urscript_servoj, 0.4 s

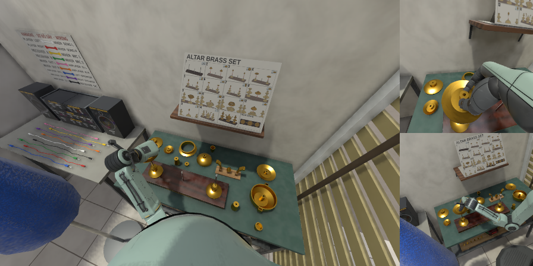R joints -30 16 116 -38 -101 81, 622 169 261, 41 23 -88, 50 -87 0, 9, tips 20 36 148, 21 75 150, 8 54 75, -13 52 67. Torso joints 721. Base. Head -12 46. Camera 109 -17 902, 67 -15 -72, -21 -98 0
servoj([-0.5199, 0.2810, 2.0203, -0.6598, -1.7626, 1.4198])
rq_move(234)
set_thumb([0.020, 0.036, 0.148])
set_index([0.021, 0.075, 0.150])
set_middle([0.008, 0.054, 0.075])
set_ring([-0.013, 0.052, 0.067])
set_torso([0.721])
set_base([0.000, 0.000, 0.0000])
set_head([-0.2148, 0.8098])

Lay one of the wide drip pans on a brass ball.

servoj([-0.5229, 0.2593, 1.9994, -0.6558, -1.7296, 1.4485])
rq_move(255)
set_thumb([0.021, 0.056, 0.142])
set_index([0.024, 0.055, 0.143])
set_middle([0.008, 0.054, 0.076])
set_ring([-0.013, 0.051, 0.068])
set_base([0.000, 0.000, 0.0002])
